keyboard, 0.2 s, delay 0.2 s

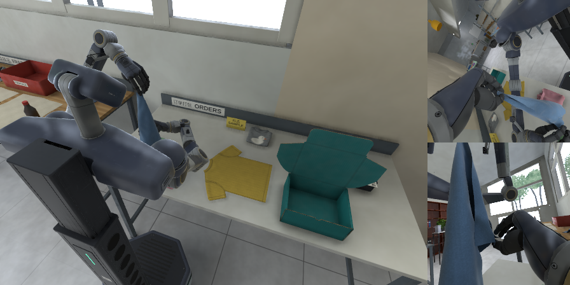R -335 731 870, -61 27 -74, -65 -71 27, 11, tips 15 34 124, 21 60 125, 4 60 125, -13 61 122, -28 63 109. L -292 457 826, 33 94 0, -61 21 76, 0, tips 15 -41 122, 21 -55 124, 4 -55 125, -12 -51 122, -27 -54 110. Base. Camera 923, 2 66 75, 100 -4 0

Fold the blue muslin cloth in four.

R> x11 thumb 0 1 0 index 0 -2 0 middle 0 -3 0 ring 0 -2 0 little 0 -2 0
